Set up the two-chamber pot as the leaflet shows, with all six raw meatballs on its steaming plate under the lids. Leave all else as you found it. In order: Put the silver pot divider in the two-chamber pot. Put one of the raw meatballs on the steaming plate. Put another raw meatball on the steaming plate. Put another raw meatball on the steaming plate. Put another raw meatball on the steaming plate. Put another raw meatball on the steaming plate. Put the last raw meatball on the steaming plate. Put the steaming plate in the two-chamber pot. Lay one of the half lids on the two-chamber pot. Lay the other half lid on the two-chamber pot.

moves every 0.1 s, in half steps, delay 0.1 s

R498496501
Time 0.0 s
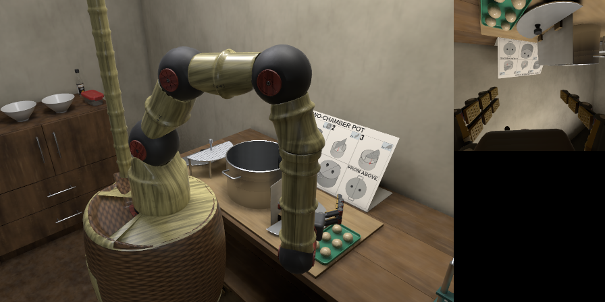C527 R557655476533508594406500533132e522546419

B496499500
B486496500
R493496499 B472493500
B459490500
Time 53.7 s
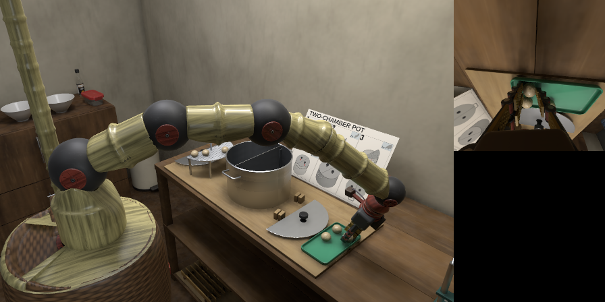C527 R594704490485590541427518434030e518582449

R489440501
R470416521
R445404547
R430400566500498500500
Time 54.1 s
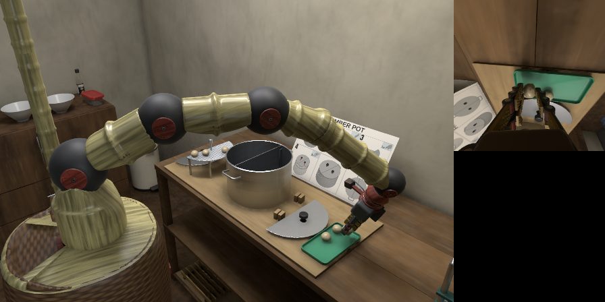C527 R592695491485590542426518435027e515572449

R422400572
R419406576
R417414580499496503500
R411422582
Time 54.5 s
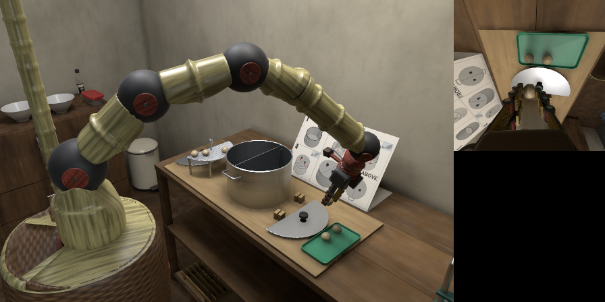C527 R577674506486590542427519434027e504549456

R408428584
R407434587501498502500
R404442590
R401454592501498502500
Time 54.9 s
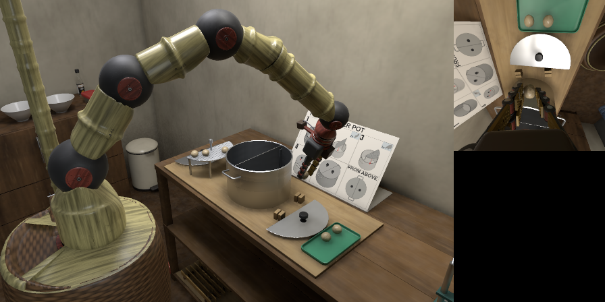C527 R559660524485590541428518433027e490533464

R401460592501496502500
R401468592
R402476594501498502500
R399484593
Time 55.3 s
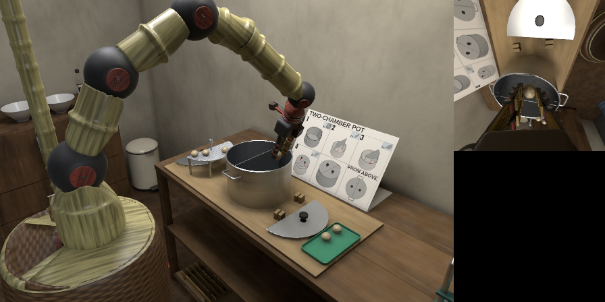C527 R538652544484590541429518432027e477525473

R397490594501498502500
R397492594
R399496593
R399500593503498501500
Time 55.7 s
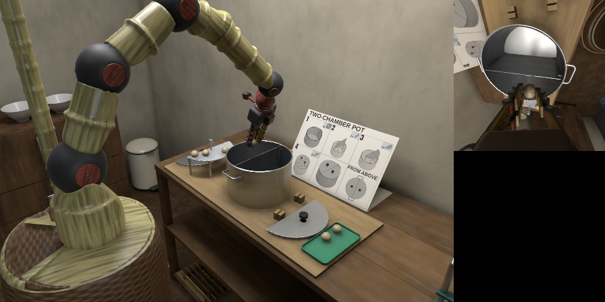C527 R517650565483590540429517431027e466522482

R401508592
R404528590501498502500
R411550585
R422576572503498501500
